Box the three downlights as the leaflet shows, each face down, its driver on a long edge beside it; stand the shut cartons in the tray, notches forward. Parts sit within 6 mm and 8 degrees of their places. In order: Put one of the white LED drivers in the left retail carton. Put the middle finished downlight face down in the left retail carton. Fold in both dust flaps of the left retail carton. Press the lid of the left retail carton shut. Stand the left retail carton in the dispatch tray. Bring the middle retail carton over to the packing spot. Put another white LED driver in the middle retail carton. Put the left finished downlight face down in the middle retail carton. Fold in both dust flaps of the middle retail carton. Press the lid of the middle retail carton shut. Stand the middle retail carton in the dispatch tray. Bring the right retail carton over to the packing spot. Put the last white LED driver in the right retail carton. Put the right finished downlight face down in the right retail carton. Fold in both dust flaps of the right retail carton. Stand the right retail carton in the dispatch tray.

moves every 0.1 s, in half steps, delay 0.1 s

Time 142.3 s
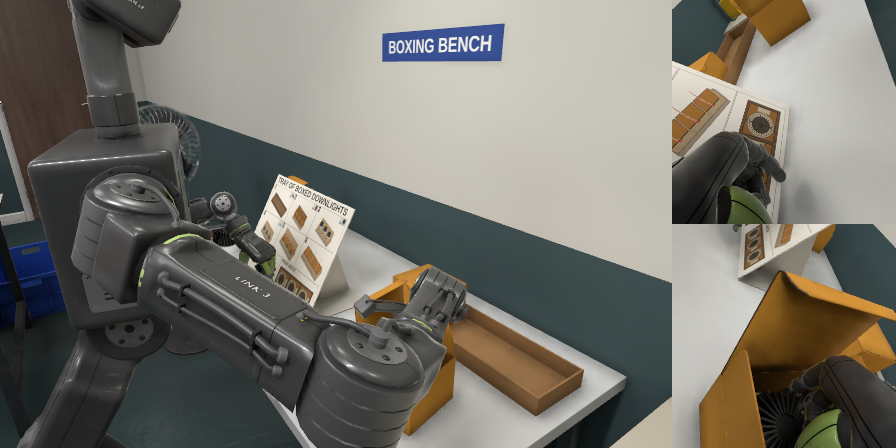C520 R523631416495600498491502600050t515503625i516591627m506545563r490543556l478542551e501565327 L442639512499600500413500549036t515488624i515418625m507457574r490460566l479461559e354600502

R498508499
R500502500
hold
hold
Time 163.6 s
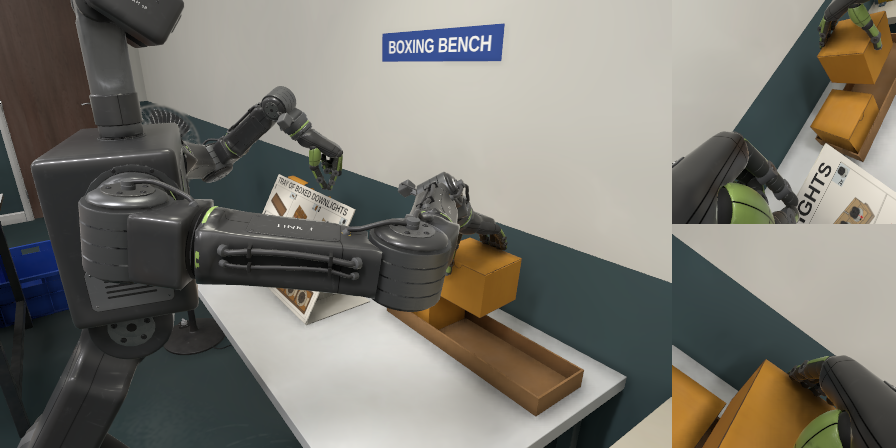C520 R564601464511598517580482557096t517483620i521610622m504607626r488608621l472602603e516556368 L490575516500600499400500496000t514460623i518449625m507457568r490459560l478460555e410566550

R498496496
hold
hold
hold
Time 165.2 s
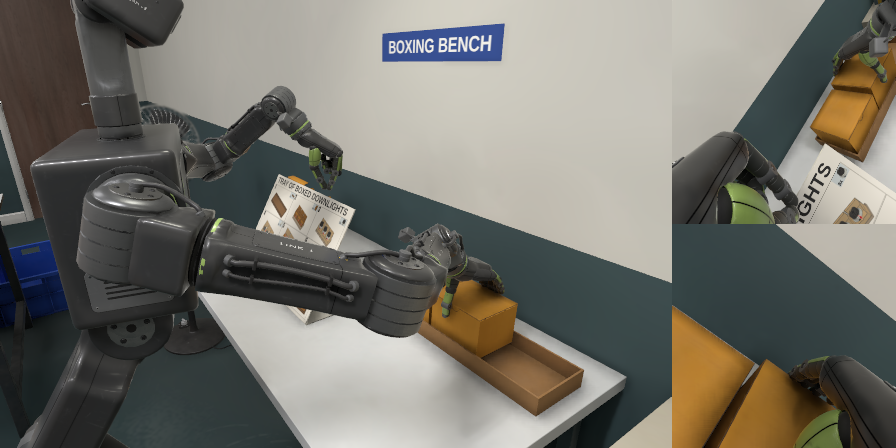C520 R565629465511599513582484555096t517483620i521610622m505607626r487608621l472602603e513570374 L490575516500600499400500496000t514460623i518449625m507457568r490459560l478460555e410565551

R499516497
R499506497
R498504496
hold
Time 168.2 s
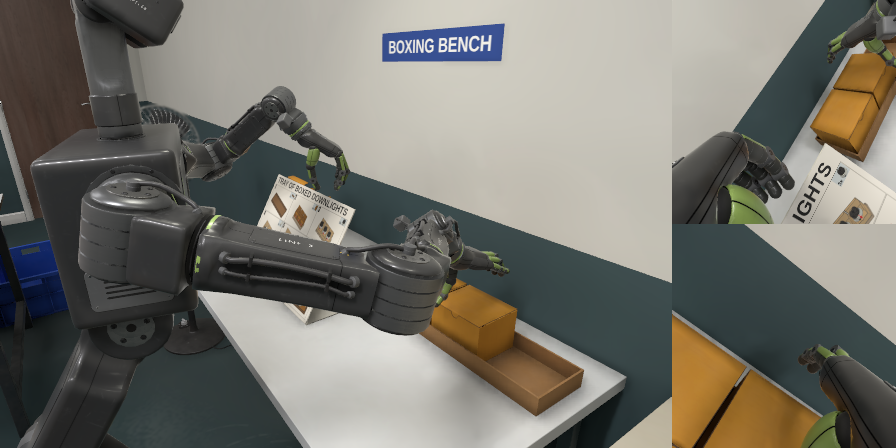C520 R559618458510599512581485556096t515463606i521630607m504630608r488631605l470623586e514563362 L490575516500600499400500496030t515476624i521432625m504430625r488430622l472428609e410565551

R419496411494496506500 Li500497501m500500501
R419498411494496506500e483490417 Li500496501
R431500426494498506500 Lm500499500
R453500448495498504500
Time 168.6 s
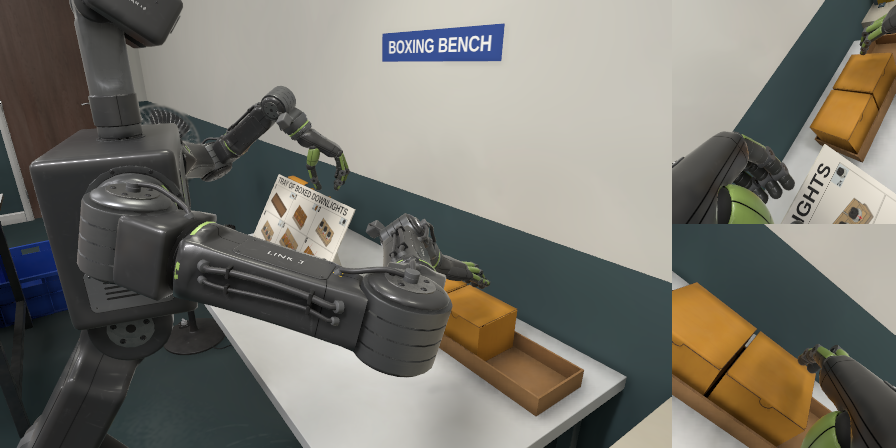C520 R542617440507599508581490558096t515463606i521630607m504630608r488631604l470623586e511562344 L490575516500600499400500496030t515475624i521431625m504431626r488430622l472428609e410565551

R472502470
R487500487
hold
R499498497499500502500
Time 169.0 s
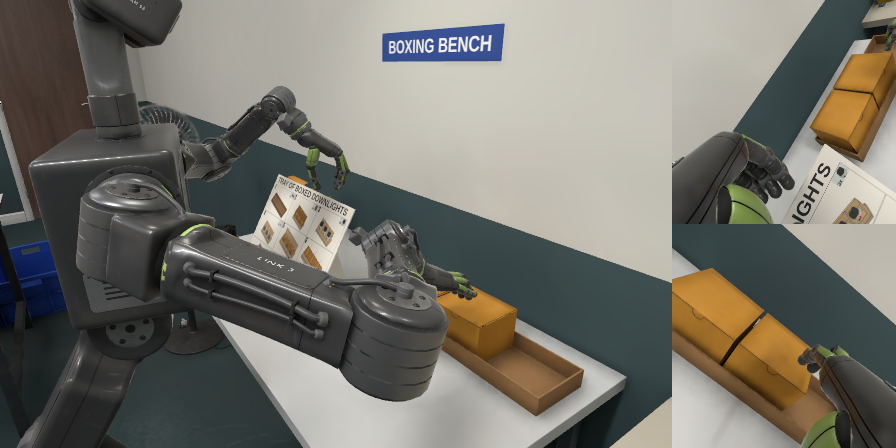C520 R537617434506600507581492559096t515463606i521630607m504630608r488631604l470623586e509562340 L490575516500600499400500496030t515476624i521431625m504430625r488430622l472428609e410565551

hold
hold
B498503496
B494514483
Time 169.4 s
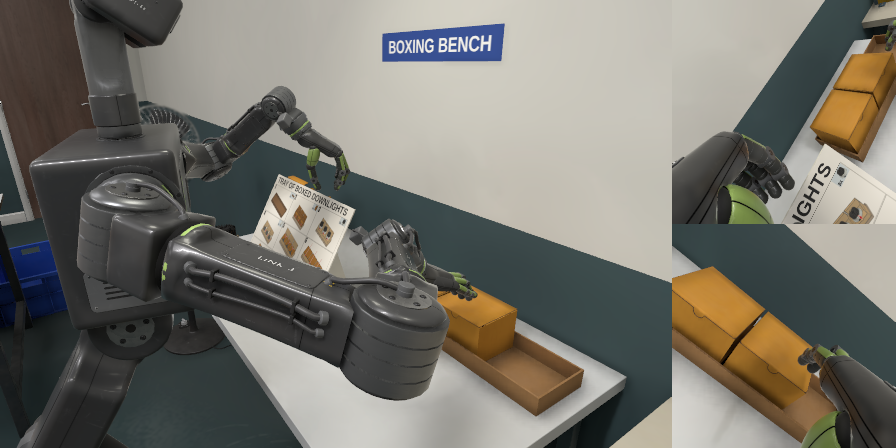C520 R537617434505600506581492559096t515463606i521630607m504630608r488631604l470623586e509562340 L490575516500600499400500496030t515476624i521431625m504430625r488430622l472428609e410565551

R497498501 B489528467
B485540453
B482547445
B481550442
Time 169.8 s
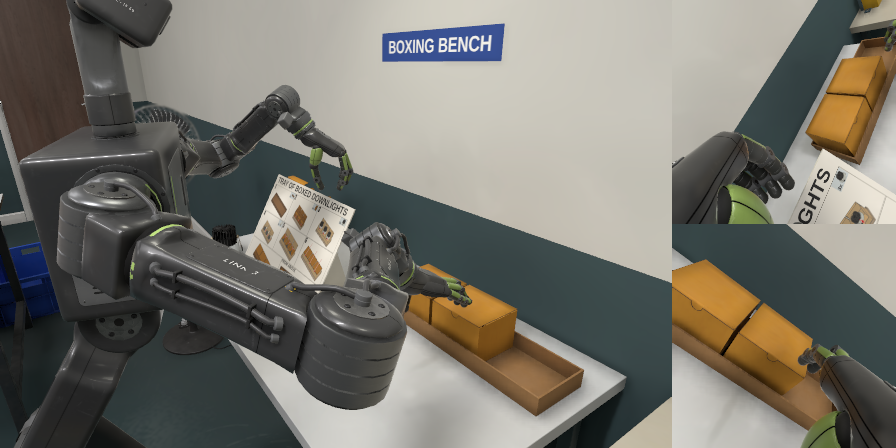C520 R532617431505600506586492551096t515463606i521630607m504630608r488631604l470623586e495562341 L492575516500600500400500505030t515476624i521431625m504430625r488430622l472428609e414565559

B483545447
L504498495 B487535459
B492522474
hold
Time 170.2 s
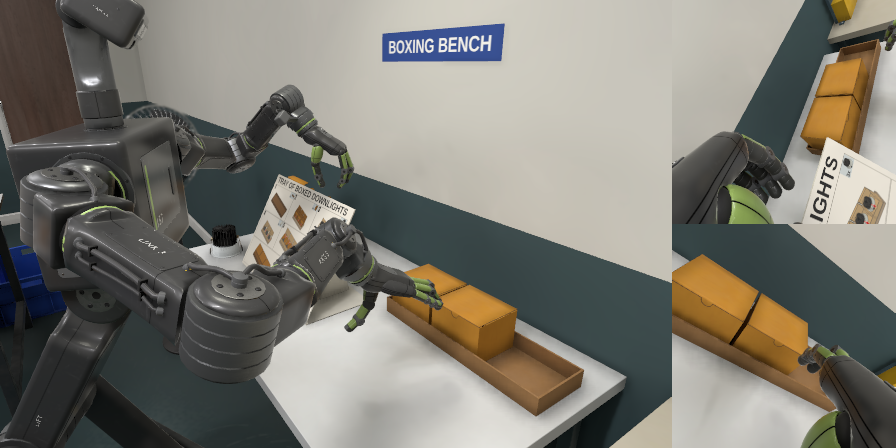C520 R518617431507600504593492536096t515463606i521630607m504630608r488631604l470623586e467562346 L493575522500600499402501522030t515476624i521431625m504430625r488430622l472428609e427565574

hold
hold
hold
hold
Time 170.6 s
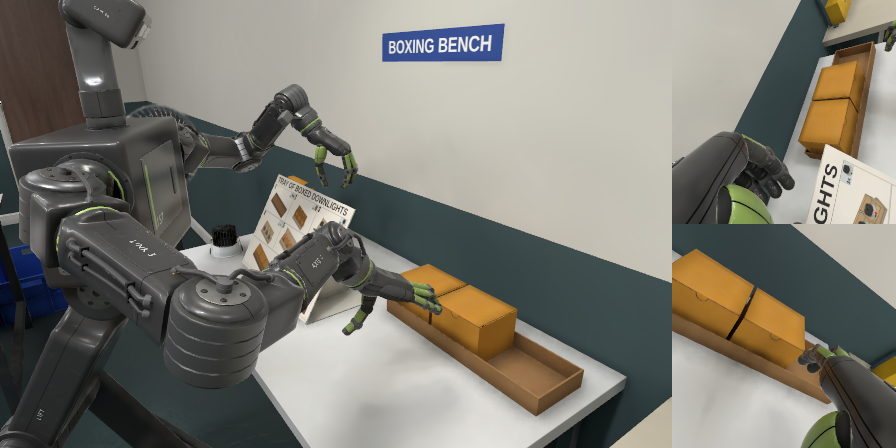C520 R519617428506600505593493535096t515463606i521630607m504630608r488631604l470623586e467562346 L495575519500600500403500523030t515476624i521431625m504430625r488430622l472428609e426565575

hold
hold
hold
hold
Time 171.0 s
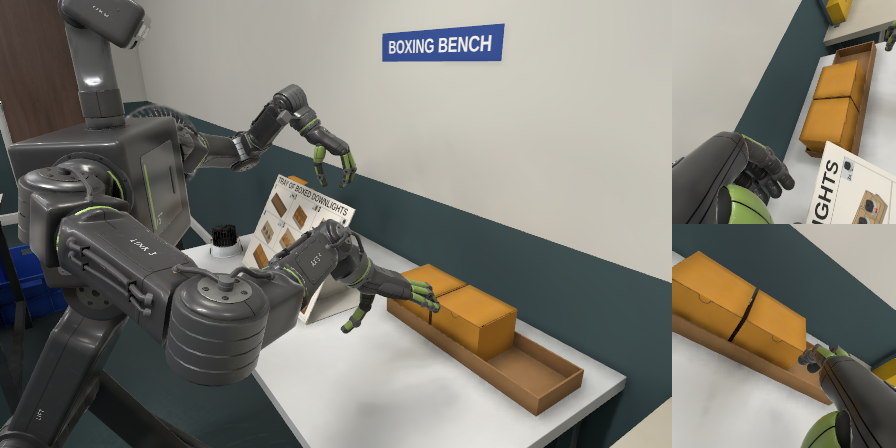C520 R518617430506600505593492536096t515463606i521630607m504630608r488631604l470623586e467562346 L494575521500600499403500522030t515476624i521431625m504430625r488430622l472428609e426565575

hold
L501494515500492500500
L507492538501482498500
L512494567501466498500
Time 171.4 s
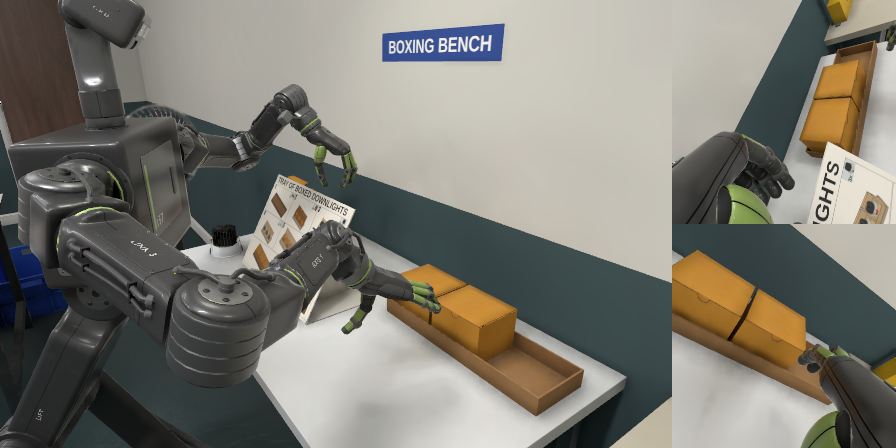C520 R518617430506600505593492536096t515463606i521630607m504630608r488631604l470623586e467562346 L494575522500600499402500520030t515476624i521431625m504430625r488430622l472428609e425565575

L513496590499450496500
R498498499 L508502606499440496500
L500510609501434496500
L493518611503432497500
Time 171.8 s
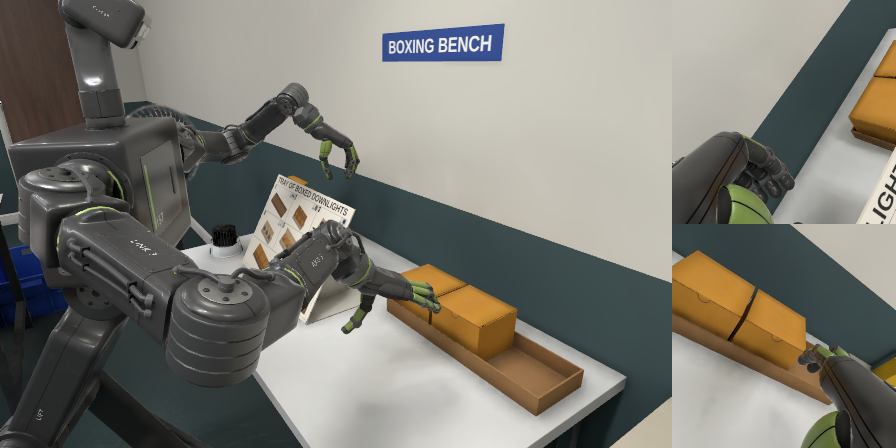C520 R518617430506600505593492536096t515463606i521630607m504630608r488631604l470623586e467562346 L497575540503600499401502486030t515476624i521431625m504430625r488430622l472428609e416560579

L489524610504430495500
L486528609504430495500
L482534608505430497500
L480538605504430499500
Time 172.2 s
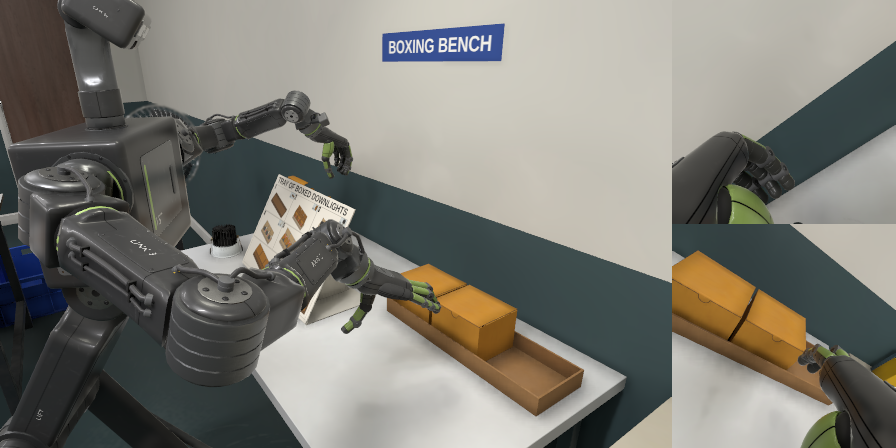C520 R518617430506600505593492536096t515463606i521630607m504630608r488631604l470623586e467562346 L495581569505600504426506433030t515476624i521431625m504430625r488430622l472428609e406551581

L479542603504428499500
L478546600504430499500
L479550598506430500500
L477556598506430500500
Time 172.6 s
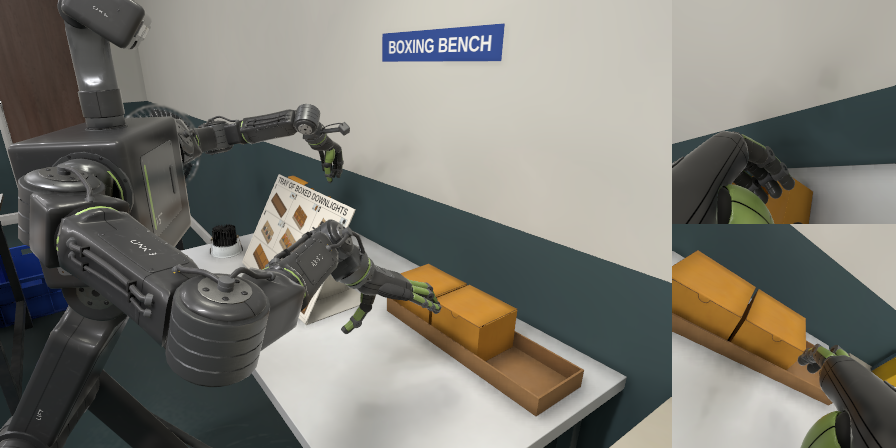C520 R518617430506600505593492536096t515463606i521630607m504630608r488631604l470623586e467562346 L491591592503600509470509405030t515476624i521431625m504430625r488430622l472428609e409557580

L478560592506434500500
L483562585506438502500
L487564573504444501500
L490552551504460501500
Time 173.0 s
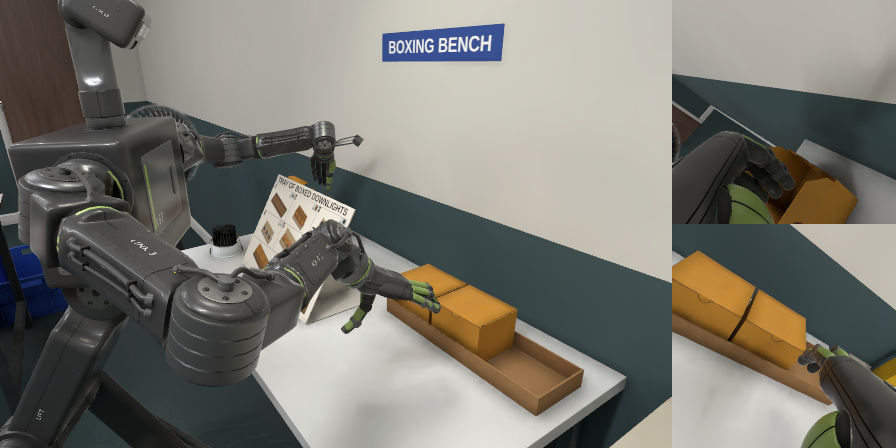C520 R518617430506600505593492536096t515463606i521630607m504630608r488631604l470623586e467562346 L488602611498599512513512402030t515476624i521431625m504430625r488430622l472428609e415566578

L493534529504474501500
L496514511502488501500
hold
hold
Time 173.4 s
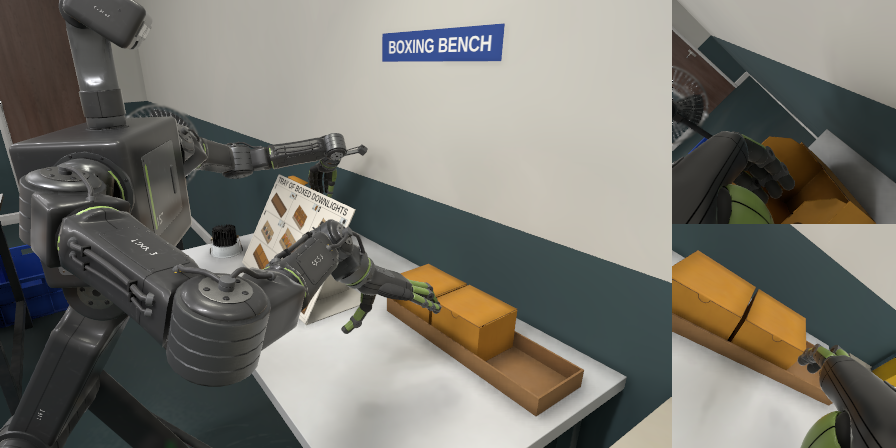C520 R518617430506600505593492536096t515463606i521630607m504630608r488631604l470623586e467562346 L486611620494599513535514407030t515476624i521431625m504430625r488430622l472428609e422571574

hold
L499500497
hold
L499498497e503490503
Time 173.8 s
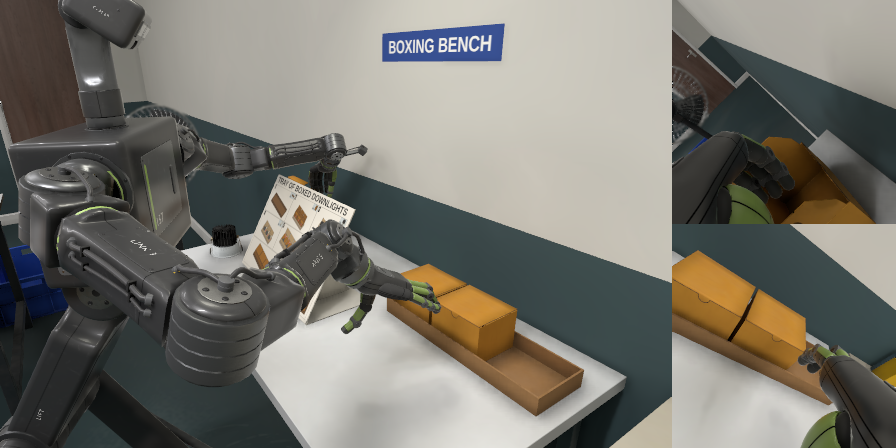C520 R518617430506600505593492536096t515463606i521630607m504630608r488631604l470623586e467562346 L486611620494599513534514407030t515476624i521431625m504430625r488430622l472428609e422571574

L499496497e501474509
Le501466511
Le501464511
Le501468509
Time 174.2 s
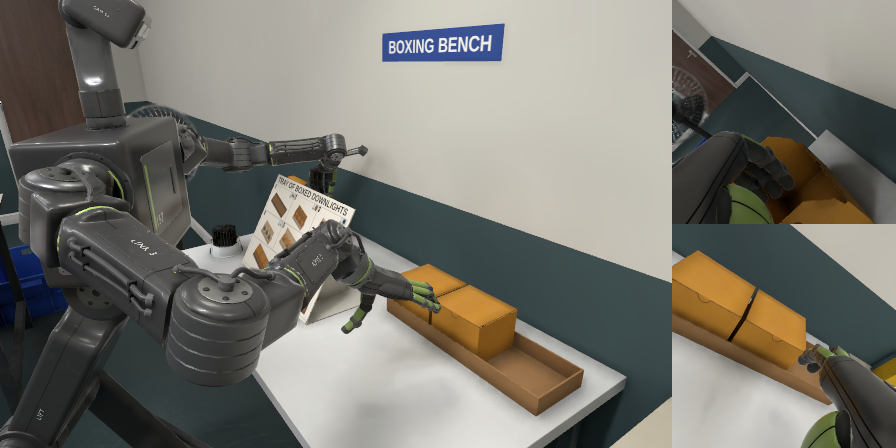C520 R518617430506600505593492536096t515463606i521630607m504630608r488631604l470623586e467562346 L486611619494599513534514407030t515476624i521431625m504430625r488430622l472428609e421564576

L499496497e504474506
Le507474504
Le505476504
Le503478503
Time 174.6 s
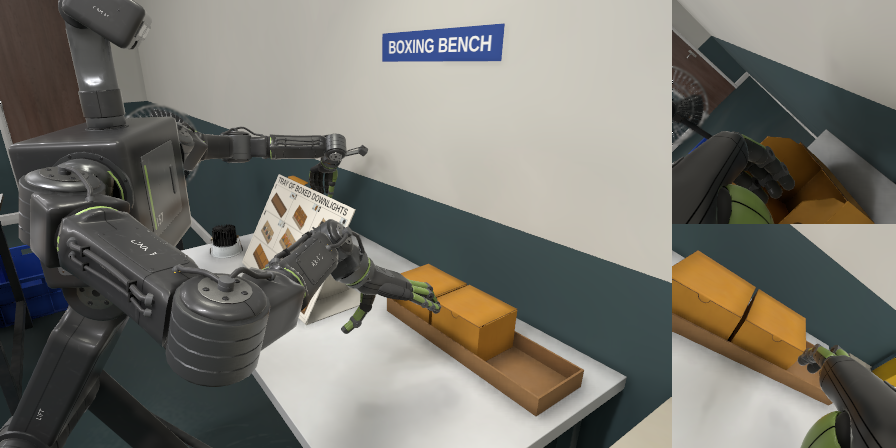C520 R518617430506600505593492536096t515463606i521630607m504630608r488631604l470623586e467562346 L486611619494599513534514407030t515476624i521431625m504430625r488430622l472428609e422559578

Le501476503
Le506478502
Le504476501
hold
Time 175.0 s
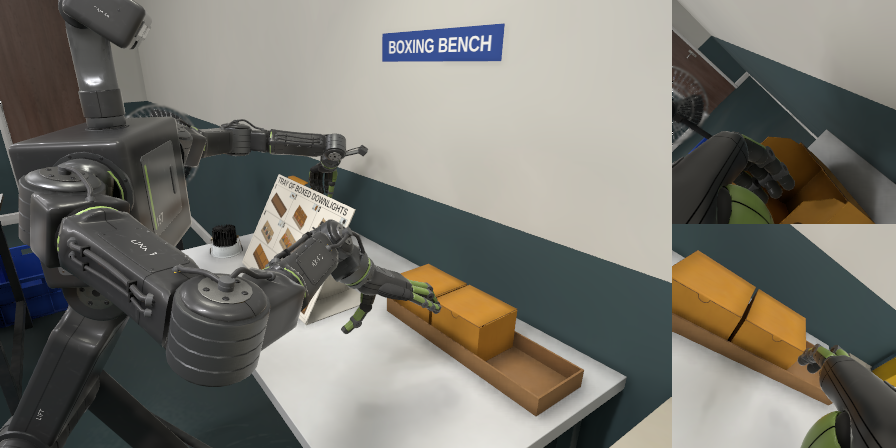C520 R518617430506600505593492536096t515463606i521630607m504630608r488631604l470623586e467562346 L486611619494599513534514407030t515476624i521431625m504430625r488430622l472428609e422553578

Le508480501
L499496497e506474500
Le506476500
Le504480499
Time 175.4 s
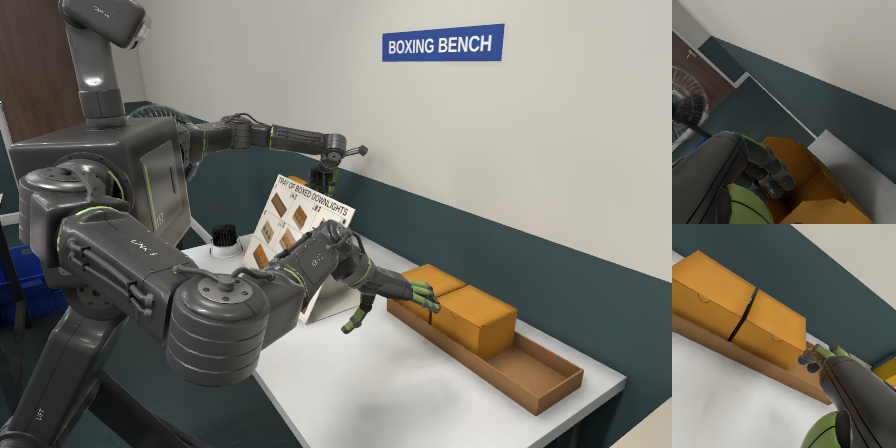C520 R518617430506600505593492536096t515463606i521630607m504630608r488631604l470623586e467562346 L486611620494599513534514407030t515476624i521431625m504430625r488430622l472428609e423549578

Le509482499
Re501500503 Le509480497
Re501504503 Le511478497
Le510478495
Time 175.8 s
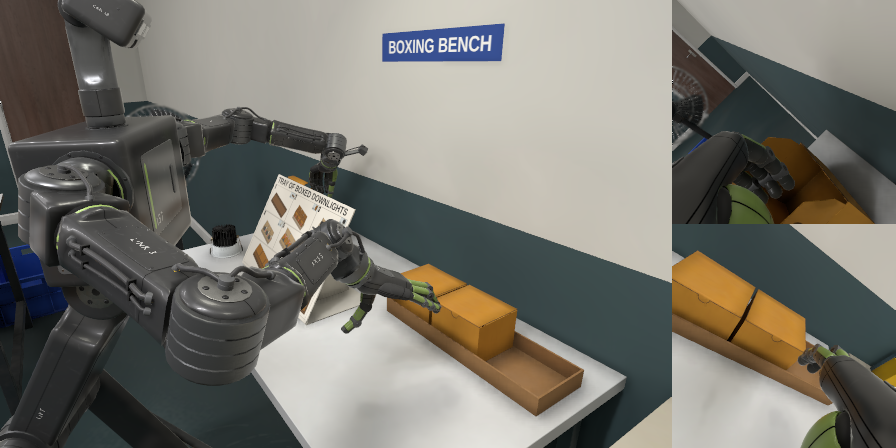C520 R518617430506600505593492536096t515463606i521630607m504630608r488631604l470623586e467561346 L486611619494599513534514407030t515476624i521431625m504430625r488430622l472428609e424545578

Le510476495
Le510478495
L499496497
hold
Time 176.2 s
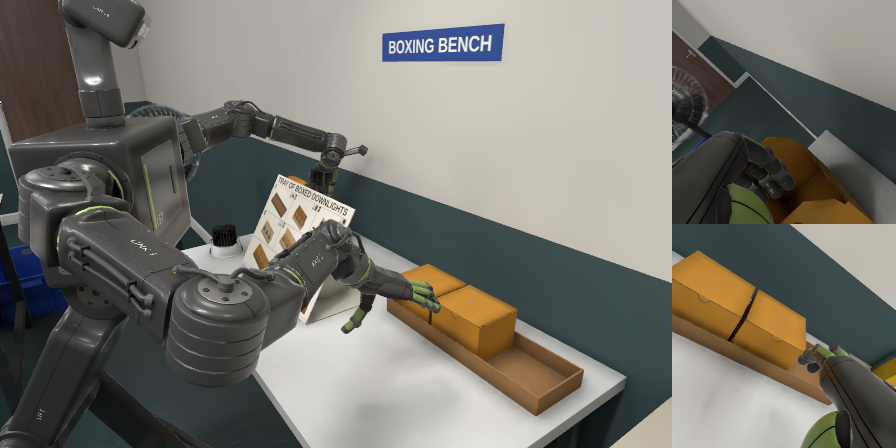C520 R518617430506600505593493536096t515463606i521630607m504630608r488631604l470623586e467562346 L486611620494599513534514407030t515476624i521431625m504430625r488430622l472428609e426540577

hold
hold
L498508499
L498520499
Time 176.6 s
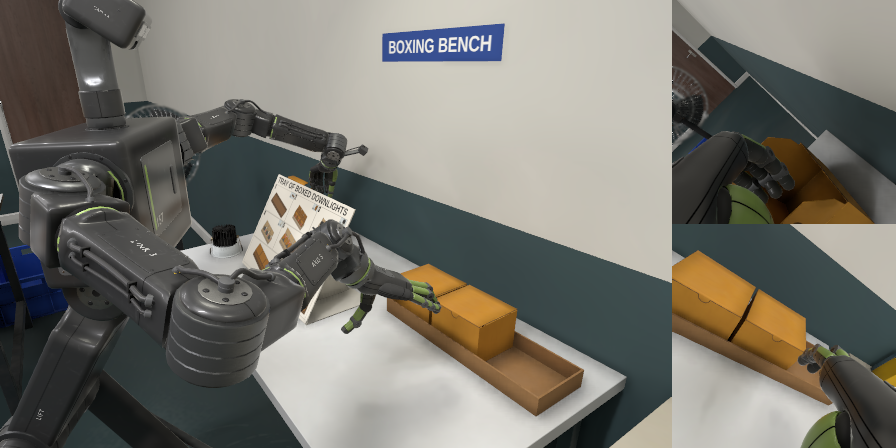C520 R518617430506600505593492536096t515463606i521630607m504630608r488631604l470623586e467562346 L486612620494599513534514407030t515476624i521431625m504430625r488430622l472428609e426540577

L498536499503500499500
L498552499e513528498
L498562499e520532492
L496562499e522530490
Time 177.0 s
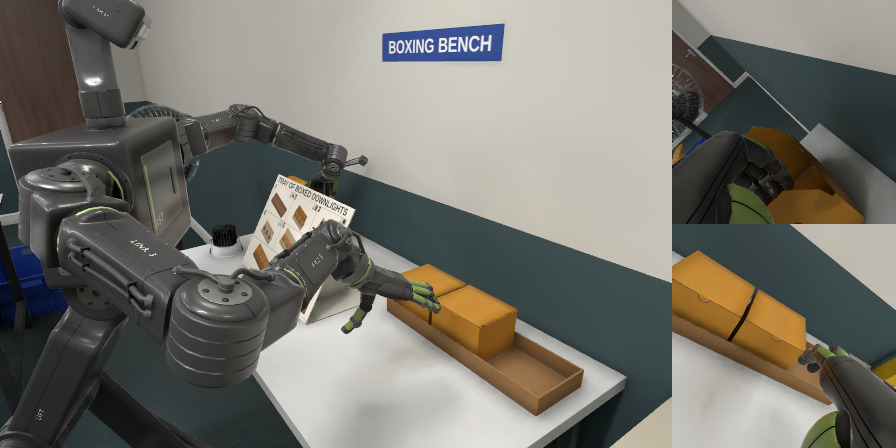C520 R518617430506600505593492536096t515463606i521630607m504630608r488631604l470623586e467562346 L486623620495599513534514407030t515476624i521431625m504430625r488430622l472428609e429545576

L498552499e522522490
L499538497
L497524497
L497510497
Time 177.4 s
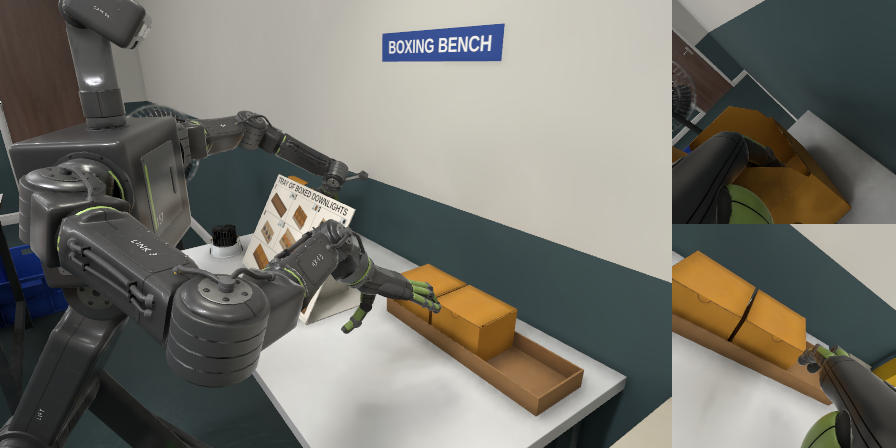C520 R518617430506600505593492536096t515463606i521630607m504630608r488631604l470623586e467562346 L486633620495599513534514407030t515476624i521431625m504430625r488430622l472428609e432549575

hold
hold
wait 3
L500496500
hold
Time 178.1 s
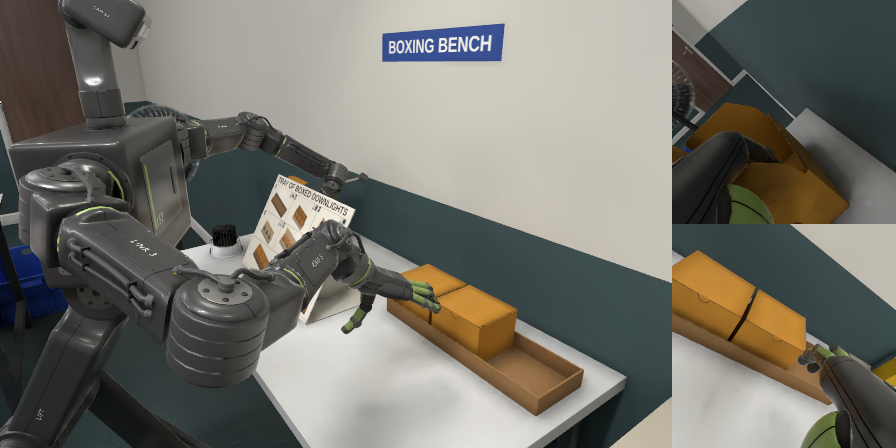C520 R518617430506600505593492536096t515463606i521630607m504630608r488631604l470623586e467562346 L486633620495599513534514407030t515476624i521431625m504430625r488430622l472428609e433549575

L499496497
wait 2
Lt500494500i500505500m500505500r500505500l500505500
hold
Li500505500m500505500r500506500l500505500
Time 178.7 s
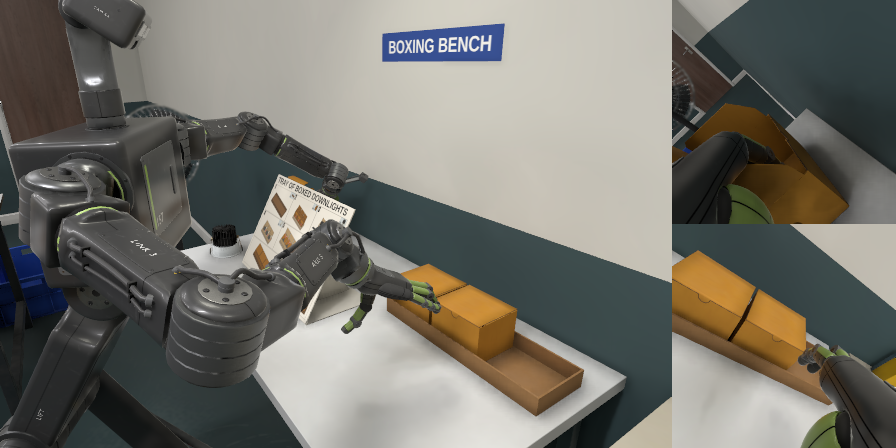C520 R518617430506600505593492536096t515463606i521630607m504630608r488631604l470623586e467562346 L486633620495599513534514407025t515473624i521433625m504433625r488433622l472431609e433549575

Lt500495500i500505500m500505500r500506500l500505500
Lt500496500i500505500m500505500r500505500l500505500
Lt500496500i500505500m500505500r500506500l500506500
Lt500495500i500505500m500505500r500506500l500506500
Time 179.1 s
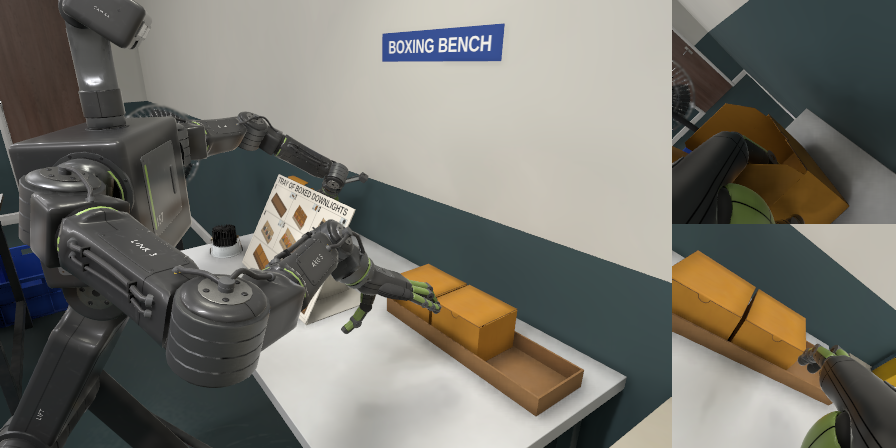C520 R518617430506600505593492536096t515463606i521630607m504630608r488631604l470623586e467562346 L486633620495599513534514407013t515467624i521440625m504439625r488440622l472437609e433549575

Li500505500m500505500r500506500l500506500
Lt500495500i500506500m500505500r500506500l500506500
Lt500495500i500506500m500505500l500505500
R497496495 Lt500495500m500505500
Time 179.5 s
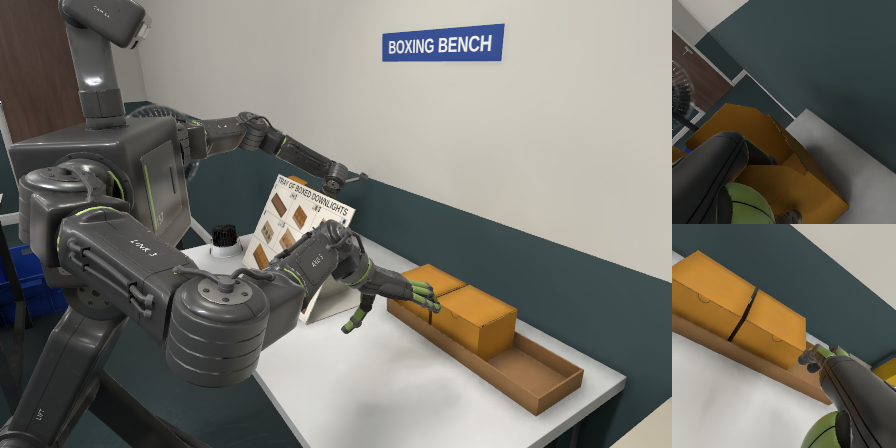C520 R518617430506600505593492536096t515463606i521630607m504630608r488631604l470623586e467562346 L486633620495599513534514407003t515463625i521445626m504444626r488446622l472444609e433549575

R499488485 L497492497t501493498i499505498m500501499r500504500l501504500
R500478468 L497484497t502480491i499511494m500503497
R501460446 L496468499t504469483i498517491m501506495
R501446425 L497452497t504468482i498519490m501508495r501506497
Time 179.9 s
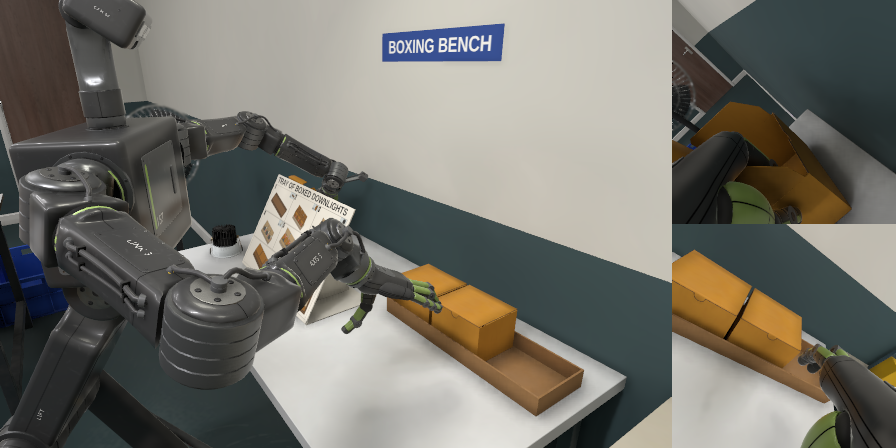C520 R518615427506600505593493536096t515463606i521630607m504630608r488631604l470623586e465560343 L486632620495599513534514407000t515460624i521447626m504447625r487450623l472449610e432549575

R502440417 L499434485500502500500t503469483i497520490m501508496r501508496l500501500
R501442420e452460448 L501424471500506500500t502469484i495520491l500503499
R501456437 L506418449500512500500
R501472458 L509416434499518502500i498521490m500507497r501503498
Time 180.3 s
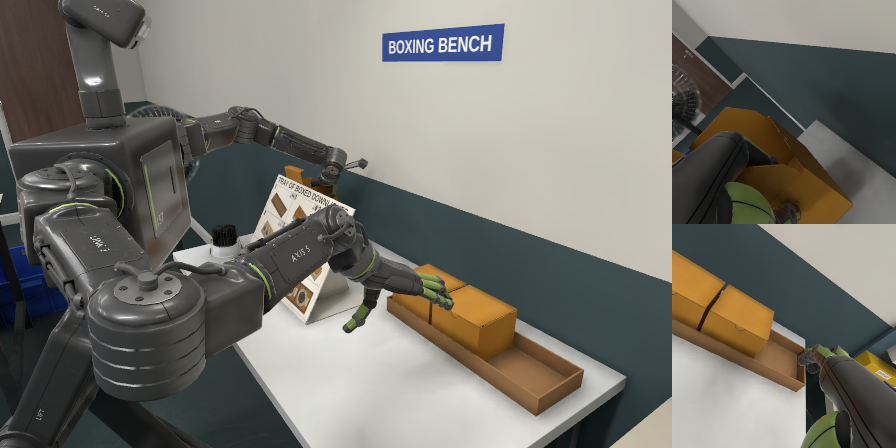C520 R519603410507600505593492536096t515463606i521630607m504630608r488631604l470623586e455553332 L486619617495599513532514406000t516459623i522446626m505449624r487452622l473450609e426544577

R500486481 L510416423499522502500
L512414418500524500500
R499498497 L511414413500528500500
L510416411499530502500e496478499
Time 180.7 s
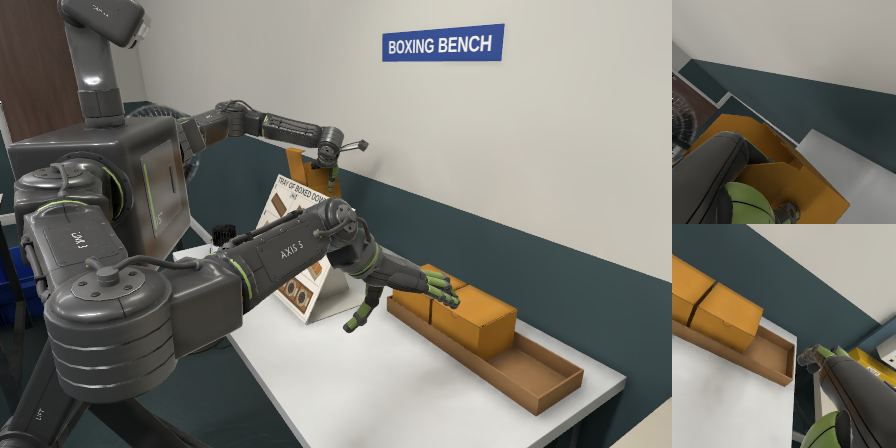C520 R519599405506600505593493536096t515463606i521630607m504630608r488631604l470623586e452550329 L490598599498599514515514402000t516458623i519446626m504449624r487453621l473452609e419540579

L510418411499530502500
L511420409499532502500i500522489m500506497r501503499l500499500
L511422407499536502500
L512422405500538500500
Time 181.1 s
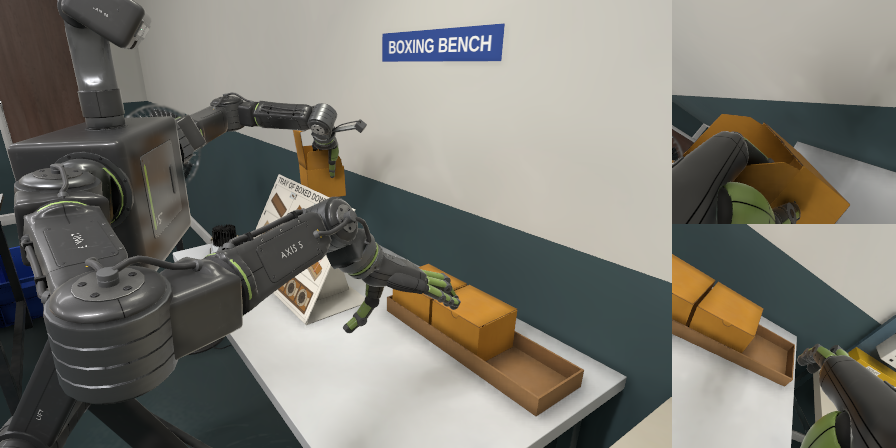C520 R519599405506600505593493536096t515463606i521630607m504630608r488631604l470623586e452550329 L492581579501599514491514402000t516458623i520446626m504449624r487453621l473451609e420536579

L512426405500538500500
L512428405499540502500e523462487
L511430403499544502500e524460485
L509430400498546499500t502470484r501504498e522462484
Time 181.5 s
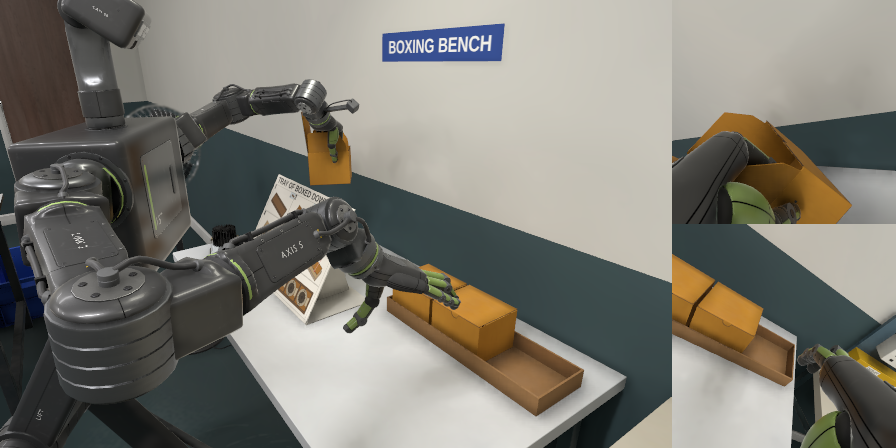C520 R519599405506600505593493536096t515463606i521630607m504630608r488631604l470623586e452551329 L496565559505599514462515409000t516458623i521446626m504449624r487452622l473451609e424528576

L510434398498548499500e525462481
L510440398500550500500e526462479
L509444394500554500500e526464477
L508450391498556499500e525466476
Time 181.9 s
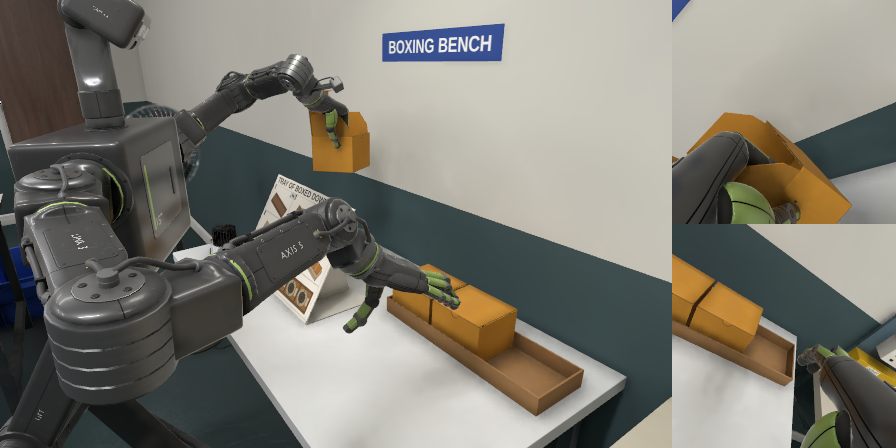C520 R519599405506600505593493536096t515463606i521630607m504630608r488631604l470623586e452551329 L498552536509599511431514429000t516458623i521446626m504449624r487452622l473451609e430520572

L507458389498560499500e525470476
L505464388500562500500e526476477
L505478388500564500500t501470484m501505497r501505498e528484478
L504492385497568501500e530492480
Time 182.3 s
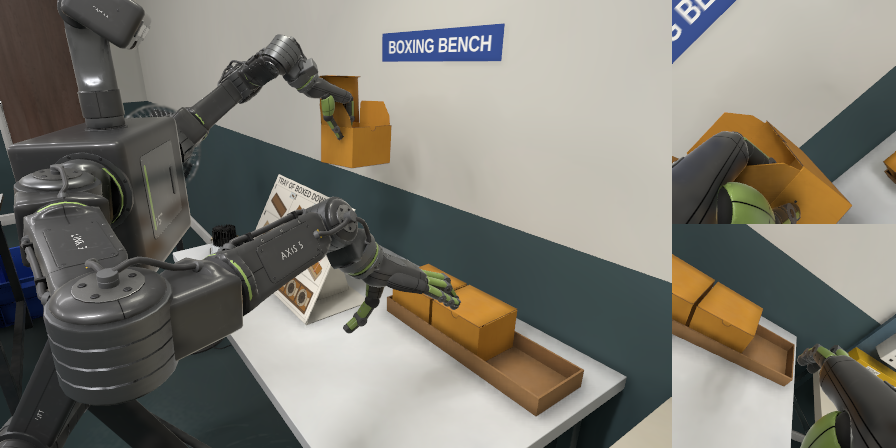C520 R519599404506600505593493536096t515463606i521630607m504630608r488631604l470623586e452551329 L500544515513599507409514461000t516458623i521446626m504449624r487452622l473451609e434515568

L501508387497570501500e531500483
L500524391498570499500t501471485i498523489r501503498e534512486
L497546398498568499500e535524488
L494564408498564499500e537534491
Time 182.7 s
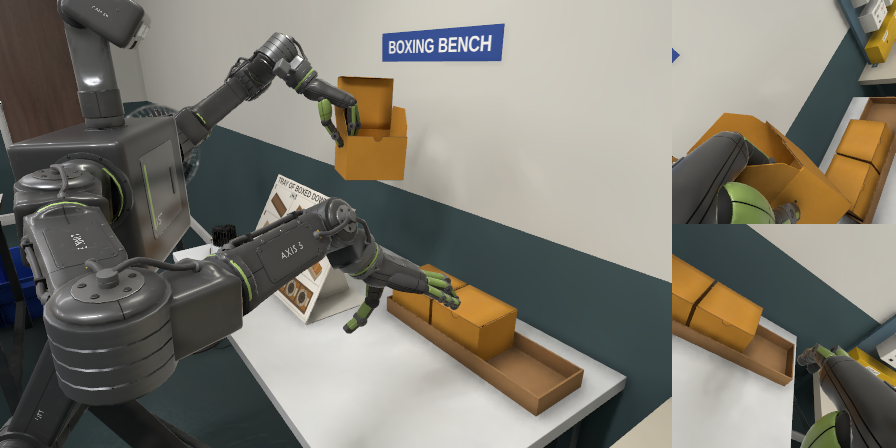C520 R519599404506600505593493536096t515463606i521630607m504630608r488631604l470623586e452551329 L500546490513599500402513511000t516459623i521446626m504449624r487452622l473451609e441514563

R497498501 L492580422498558499500i497522489m500505498r501506497e536542493
L491592432497554501500e536550493
L487604443497546501500e531552495
L485610455498538499500
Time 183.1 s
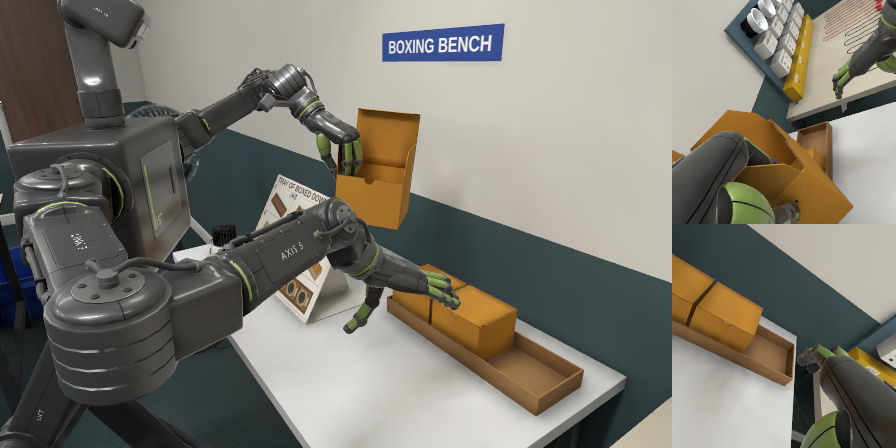C520 R519600404506600505593493536096t515463606i521630607m504630608r488631604l470623586e452551329 L498565469510599493419512557000t516459623i522446626m504448624r487452622l473451609e451525560

L484614465498534499500
L483614474498530499500
L483618480498526499500e516562495
L482618484498522499500
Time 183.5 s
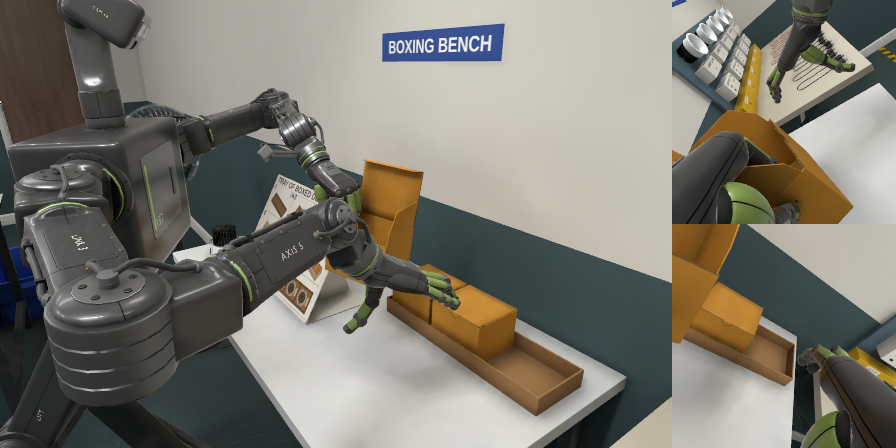C520 R519599404506600505593493536096t515463606i521630607m504630608r488631604l470623586e452551329 L495586462509599490434513574000t516459623i522446626m504449624r487452622l473451609e455535559

L483612488500518500500
L484600493500514500500
L486576498498510499500
L490550499t500471485i497523489
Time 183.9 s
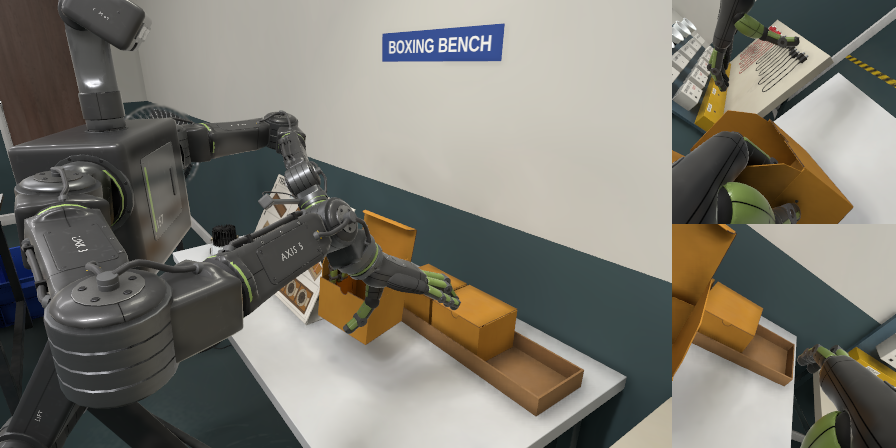C520 R519599404506600505593492536096t515463606i521630607m504630608r488631604l470623586e452551329 L491613459506599489446513583000t516459623i522446626m504449624r487452622l473451609e457551557

L494524500500502500500
hold
hold
hold
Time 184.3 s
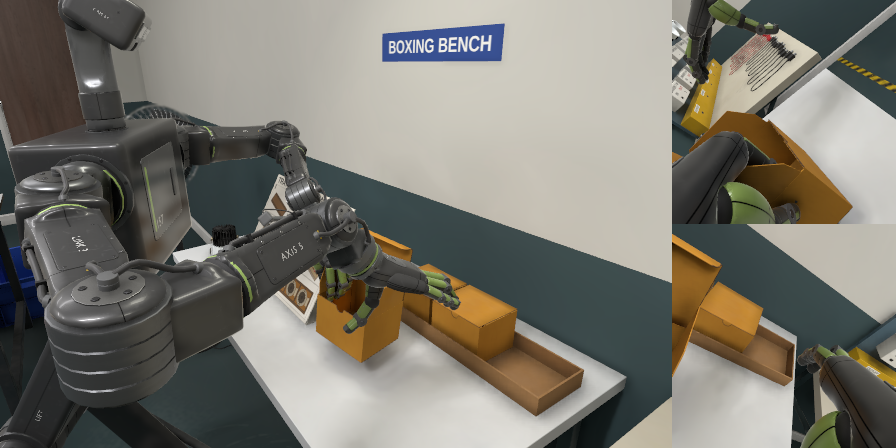C520 R519599404506600505593493536096t515463606i521630607m504630608r488631604l470623586e452551329 L490618459506599488448513584000t515459623i521446626m504449624r487452622l473451609e457553557

L499498502
hold
R499498504
hold
hold
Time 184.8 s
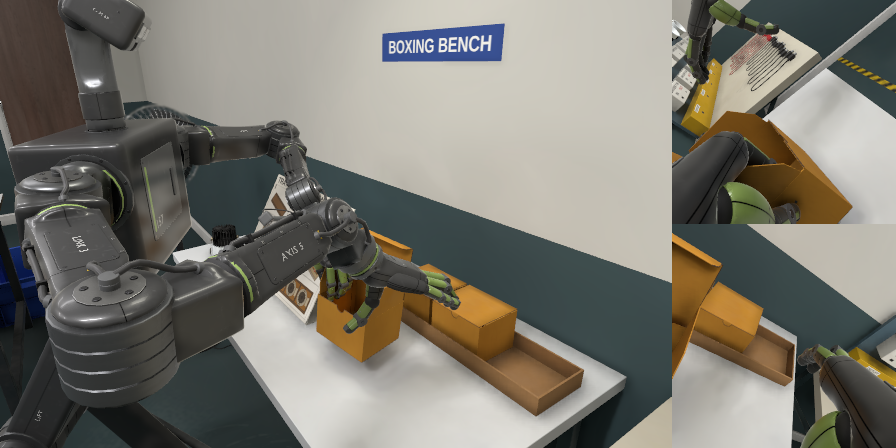C520 R520600405506600505593493536096t515463606i521630607m504630608r488631604l470623586e452551329 L490618459506599488448513584000t515459623i521446626m504449624r487452622l473451609e457553557

hold
L496504501497502495500
L494512500495504490500t499471485i498523488m501504498r502506497
L493526502494506487500
L495538503491506489500
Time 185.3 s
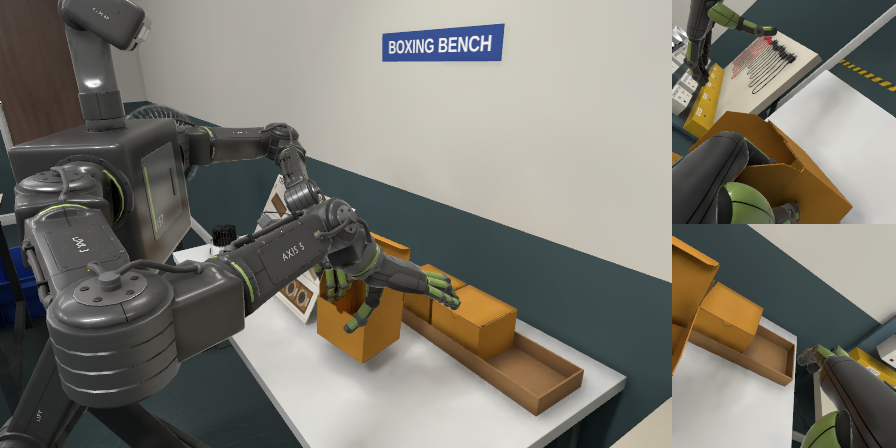C520 R520600405506600505593493536096t515463606i521630607m504630608r488631604l470623586e452551329 L490620459511598486450518585000t515459623i521446626m504448625r487452622l473451609e455558558

L495546503494504492500
L497548501i498523488r502507496e496530492
L498538499e501518492
L498528499e498520493
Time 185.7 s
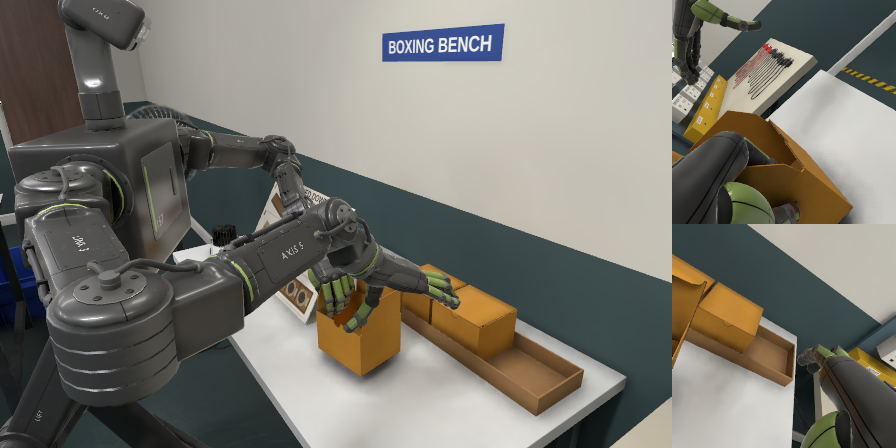C520 R519599405506600505593493536096t515463606i521630607m504630608r488631604l470623586e452551329 L490630459515597482453523585000t515459623i521446626m504448625r488452622l473451609e453564558

L497518501r501506497
L499508502
L497504501
hold
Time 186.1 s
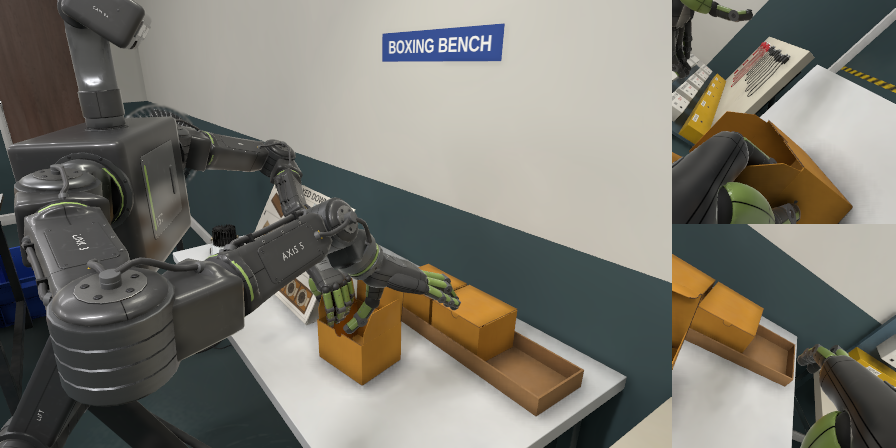C520 R519600405506600505593493536096t515463606i521630607m504630608r488631604l470623586e452551329 L490633458515597482453523585000t515459623i521446626m504448624r488452621l473451609e453567558

hold
Lt499485494i499512495m500502499r500503498
Lt499500500i500501500m500501500r500501500
Lt500502500i500498500m500498500r500498500l500498500
Lt500504500i500496500m500496500r500496500l500495500
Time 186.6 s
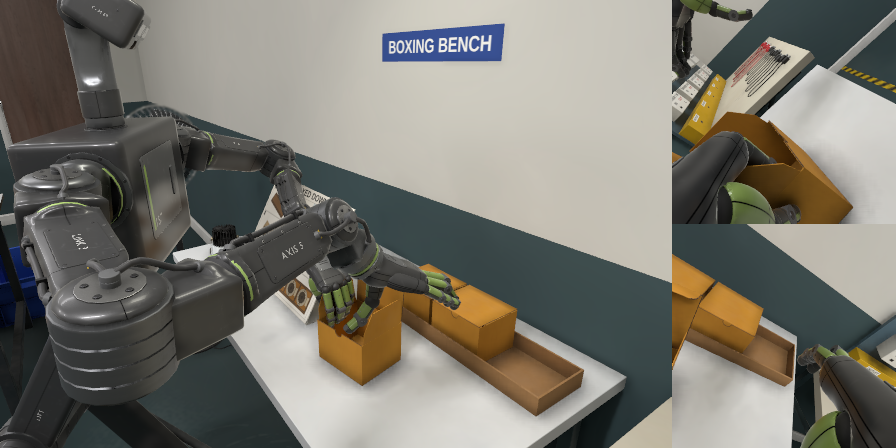C520 R520600405506600505593493536096t515463606i521630607m504630608r488631604l470623586e452551329 L490633458515597482453523585000t515461624i521445626m504448625r488451622l473450609e453567558

Lt500510500i500489499m500489500r500485500l499485500
L497502501t500520500i500483498m500484500r500481500l499481501
Lt500514500i500486499m500485500r500482500
Li500493500l500490500
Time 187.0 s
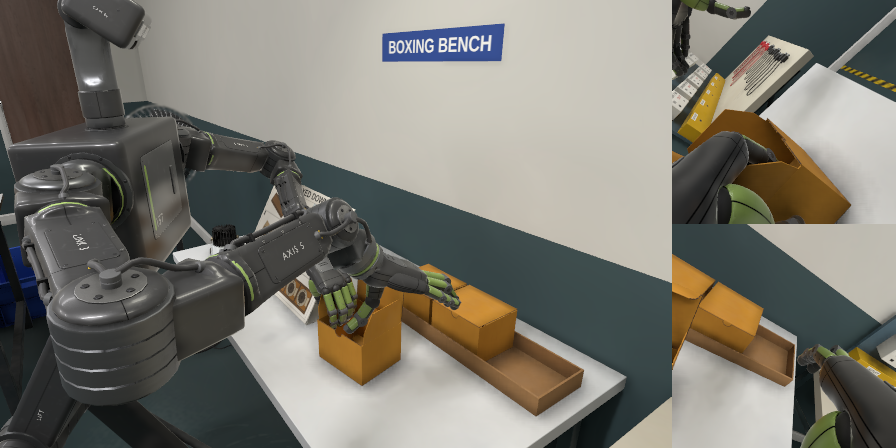C520 R520600405506600505593493536096t515463606i521630607m504630608r488631604l470623586e452551329 L490634459515597482453523585026t515474624i521432625m504435625r488435622l472434609e453567558

Li500499501m500497501l501494500
Lm500499501
L497490501i500501500
L498476499t500500501
